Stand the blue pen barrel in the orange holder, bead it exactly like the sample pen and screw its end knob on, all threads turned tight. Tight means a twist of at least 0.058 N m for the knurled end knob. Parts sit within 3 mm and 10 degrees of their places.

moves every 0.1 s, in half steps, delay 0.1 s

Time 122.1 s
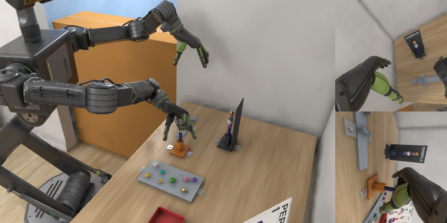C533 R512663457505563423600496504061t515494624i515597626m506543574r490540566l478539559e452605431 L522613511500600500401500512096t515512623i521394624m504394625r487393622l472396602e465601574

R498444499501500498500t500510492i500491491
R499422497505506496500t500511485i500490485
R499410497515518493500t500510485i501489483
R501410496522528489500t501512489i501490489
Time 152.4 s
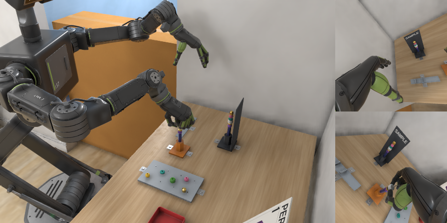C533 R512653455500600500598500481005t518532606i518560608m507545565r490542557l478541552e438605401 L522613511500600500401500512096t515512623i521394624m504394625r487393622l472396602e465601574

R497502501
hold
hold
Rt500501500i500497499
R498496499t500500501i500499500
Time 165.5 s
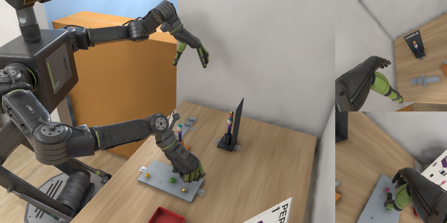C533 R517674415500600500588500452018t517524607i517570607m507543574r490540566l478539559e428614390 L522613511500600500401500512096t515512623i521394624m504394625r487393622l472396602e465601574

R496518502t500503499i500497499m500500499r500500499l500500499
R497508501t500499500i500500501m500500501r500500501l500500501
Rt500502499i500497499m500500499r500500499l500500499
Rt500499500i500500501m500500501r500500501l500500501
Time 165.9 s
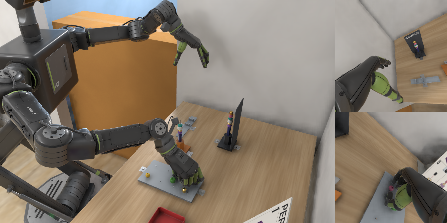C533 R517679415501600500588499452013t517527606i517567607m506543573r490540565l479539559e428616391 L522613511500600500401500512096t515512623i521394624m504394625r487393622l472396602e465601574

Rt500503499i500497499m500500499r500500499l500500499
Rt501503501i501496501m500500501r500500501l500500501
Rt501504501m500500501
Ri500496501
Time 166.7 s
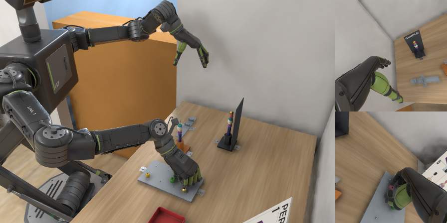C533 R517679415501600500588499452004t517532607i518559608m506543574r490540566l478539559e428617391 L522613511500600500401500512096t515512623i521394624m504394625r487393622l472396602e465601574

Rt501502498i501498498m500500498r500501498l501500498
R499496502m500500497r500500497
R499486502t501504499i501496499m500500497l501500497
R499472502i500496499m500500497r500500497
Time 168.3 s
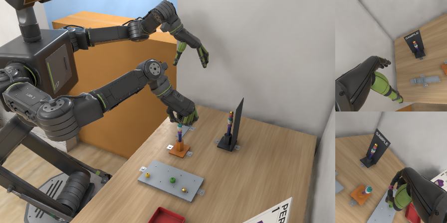C533 R514638444500600500597500476003t518533606i518559608m506544564r490542558l478541552e434599396 L522613511500600500401500512096t515512623i521394624m504394625r487393622l472396602e465601574

R492504558
R494504537500498500500
R496500517
R497498505
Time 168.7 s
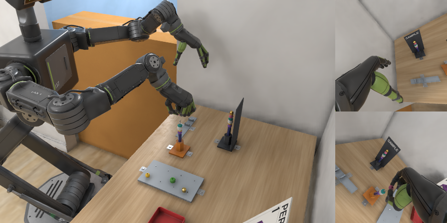C533 R513639455500600500598500481003t518533606i518559608m506544564r490542558l478541552e438599401 L522613511500600500401500512096t515512623i521394624m504394625r487393622l472396602e465601574

hold
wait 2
R498500499
R497504498499500502500
R495508497
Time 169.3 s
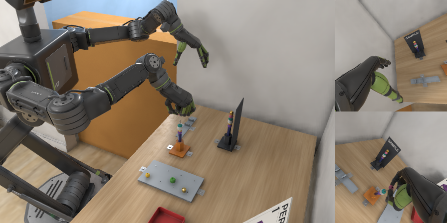C533 R512639454500600500598500480003t518533606i518559608m506544564r490542558l478541552e438599402 L522613511500600500401500512096t515512623i521394624m504394625r487393622l472396602e465601574

R496508499499498504500
R496508499
R496508499499500502500
R497510498
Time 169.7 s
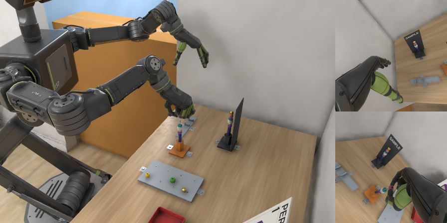C533 R512642454498600500598502481003t518533606i518559608m506544564r490542558l478541552e438600401 L522613511500600500401500512096t515512623i521394624m504394625r487393622l472396602e465601574

R498510499
R497510501
R499510502
R499510502
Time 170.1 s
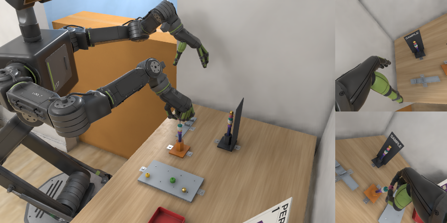C533 R512644454498600499598502481003t518533606i518559608m506544564r490542558l478541552e438601401 L522613511500600500401500512096t515512623i521394624m504394625r487393622l472396602e465601574

R499508504
R499508504
R499508504
R499508504
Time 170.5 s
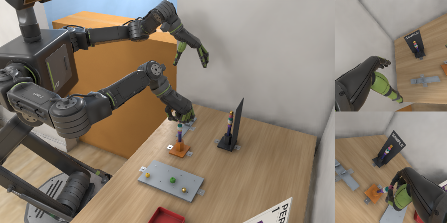C533 R512647454498600499598502481003t518533606i518559608m506544564r490542558l478541552e439602402 L522613511500600500401500512096t515512623i521394624m504394625r487393622l472396602e465601574

R499508502
R497510501
R497510501
hold
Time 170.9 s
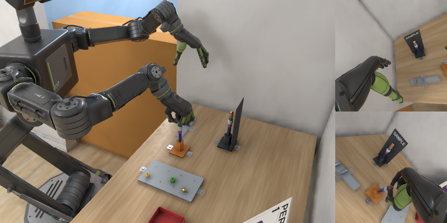C533 R512649455498600499598502481003t518533606i518558608m506544564r490542558l478541552e439603402 L522613511500600500401500512096t515512623i521394624m504394625r487393622l472396602e465601574

hold
R497498501
hold
hold
hold
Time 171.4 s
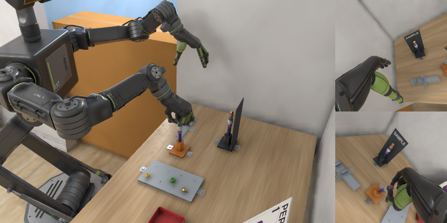C533 R512649455498600499598502481003t518533606i518558608m506544564r490542558l478541552e439603402 L522613511500600500401500512096t515512623i521394624m504394625r487393622l472396602e465601574

hold
R500498500
Rt500502500i500497501m500500501r500501500
Rt501496507i499507511m500497511
Rt500480517i499524518m499504535r500500502l500500501
Rt493463516i501540514m499538556r500499504
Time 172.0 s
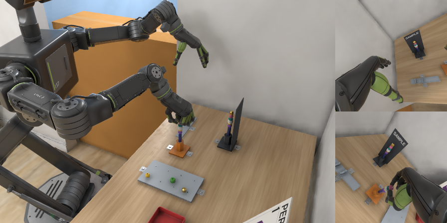C533 R512649455498600499598502481006t518531610i517562615m507542571r490542558l478541552e439603402 L522613511500600500401500512096t515512623i521394624m504394625r487393622l472396602e465601574

R497498501t497462510i504536506m496556549l501498506
Rt499476502i505521500m498552526r501497504l500499503
Rt501488498i505506499m503528504r500498504
Ri503504499m503515499r500499503l500500502
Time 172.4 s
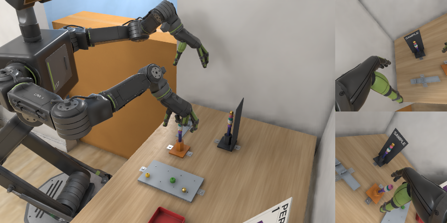C533 R512649455498600499598502481093t515491624i521603625m503596627r490540563l478540556e439603402 L522613511500600500401500512096t515512623i521394624m504394625r487393622l472396602e465601574

hold
Rt500499500r500501501
Rr500501501l501500502
R498496496t500513502i500491501m500492500
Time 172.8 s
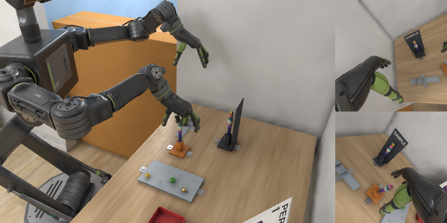C533 R512649455498600499598502481096t515488623i523606624m506606625r490540565l478539558e439603402 L522613511500600500401500512096t515512623i521394624m504394625r487393622l472396602e465601574

R496496485t500516501i500488501m500488500
R493494471500504500500t500514501i500487501m500488500
R490494454500516500500t500510500i501489500m500488500
R488494443500530500500t500512500i500489500m500488500
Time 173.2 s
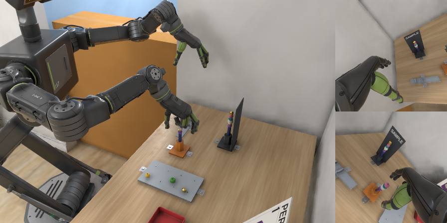C533 R511649450498600499598502478075t515503625i523592626m506594625r490540566l479539560e437603400 L522613511500600500401500512096t515512623i521394624m504394625r487393622l472396602e465601574

R488498443500542500500t500512500i500490500m500488500
R492502448498550499500t500510500i500489500m500488500
R497508452498554499500t500509500i500488500m500488500
R503512453498556499500t500509500i500488500m500488500
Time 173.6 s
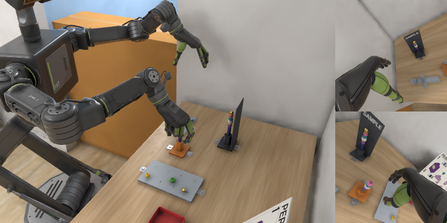C533 R510649438498600500586501448048t515516625i524579626m506579626r490540566l479539560e435603397 L522613511500600500401500512096t515512623i521394624m504394625r487393622l472396602e465601574

R506514453500556500500t500500499i500498499m500498499
R506514453500554500500t500499500i500498500m500498500
R506514453498554499500t500500499i500498500m500499500
R506516453498554499500t500507499i500494499m500495499r500500499l500500499
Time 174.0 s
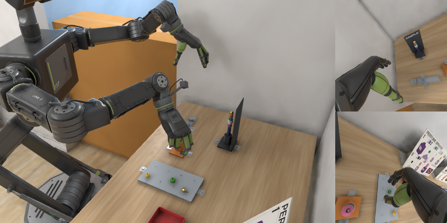C533 R511653428498600501558502418038t515519624i524572625m506572625r490540566l479539560e437604400 L522613511500600500401500512096t515512623i521394624m504394625r487393622l472396602e465601574

R506516453498554499500t500501500i500498500m500499500l500499500
R507516454498554499500t500501500i500499500m500499500r500500501
R506516453498554499500t500504500i500498500m500498500r500500499l500500499
R505516455499554497500t500500501i500499500m501500500r500500501l500501500
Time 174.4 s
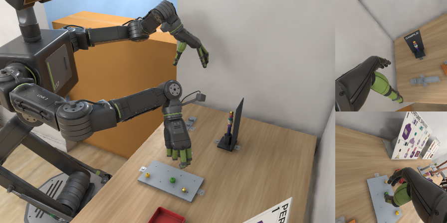C533 R513657418499600501520501402031t515522624i524569625m506570625r490540566l479539560e441606404 L522613511500600500401500512096t515512623i521394624m504394625r487393622l472396602e465601574

R506516456499554497500t500504500i500498500m500498500r500500499l500500499
R507520458500552500500t500500501i500502500m500501500r500500501l500500501
R505530465500544500500t500501500
R502538472498532499500t500499500
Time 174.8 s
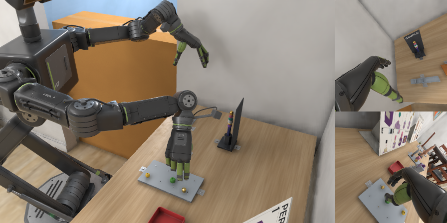C533 R514661408500600501481501402028t515525625i524568625m506568625r490540566l478539559e445609411 L522613511500600500401500512096t515512623i521394624m504394625r487393622l472396602e465601574

R499536484498516499500
R497526493
R497512498
hold
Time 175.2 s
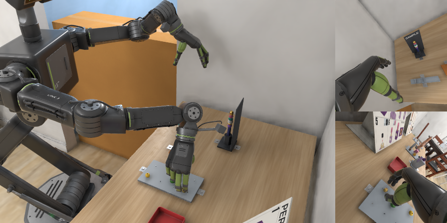C533 R514669405500600501471501404029t515525624i524569625m506569625r490540566l478539560e447612416 L522613511500600500401500512096t515512623i521394624m504394625r487393622l472396602e465601574

hold
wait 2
R497512501t500502500
R496524502500502500500t500506499i500498500m500498500r500500498l501500499
R496526502t500503500i500497500m500497500r500500499l501500500
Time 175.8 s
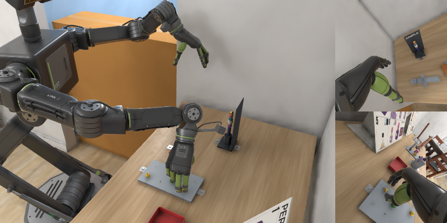C533 R514670405500600500471501404029t515525624i524569625m506569625r490540566l478539560e447613416 L522613511500600500401500512096t515512623i521394624m504394625r487393622l472396602e465601574

R496518502t500504499i500499500m500499500l500500499
R497510501t500498500r500500501l500500501
Rt500499500i500499500m500499500
Ri500499500
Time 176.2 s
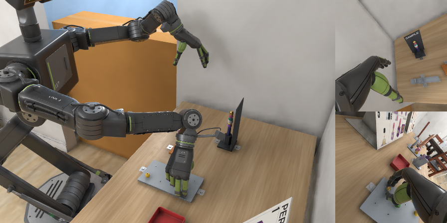C533 R514675405500600500470500405023t515529624i524567625m506567625r490540565l479539559e447616417 L522613511500600500401500512096t515512623i521394624m504394625r487393622l472396602e465601574

hold
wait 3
R496496499
hold
hold
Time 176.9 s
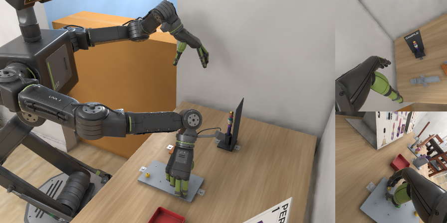C533 R514675405500600500470500405024t515527624i524566625m506566625r490540566l479539560e447616417 L522613511500600500401500512096t515512623i521394624m504394625r487393622l472396602e465601574

hold
Rt500504500i500496500m500496500
hold
Ri500496500m500496500
Rt500503500i500496500m500496500
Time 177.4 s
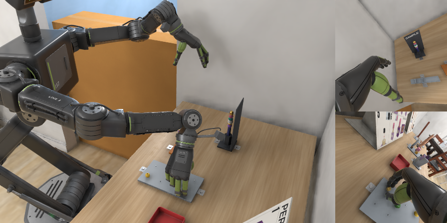C533 R514674405500600500470500405018t515530624i524564625m506563625r490540566l479539560e447616417 L522613511500600500401500512096t515512623i521394624m504394625r487393622l472396602e465601574

Rt500503500i500496500m500496500
Rt500503500i500496500m500496500
Rt500503500i500495500m500496500
Rt500503500i500495500m500496500
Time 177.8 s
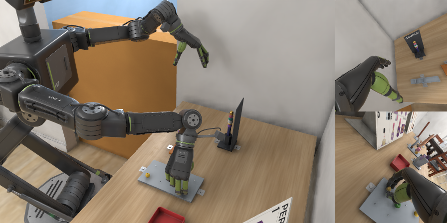C533 R514674405500600500470500405010t515534624i524559625m506559625r490540566l479539560e447616417 L522613511500600500401500512096t515512623i521394624m504394625r487393622l472396602e465601574

Rt500499500i500495500m500495500
Rt500503499i500499499m500499499l500500499
Rt501508497i499498498m500498498r500500498l500500498
Rt501514496i499498498m500498498r500500497l501500497
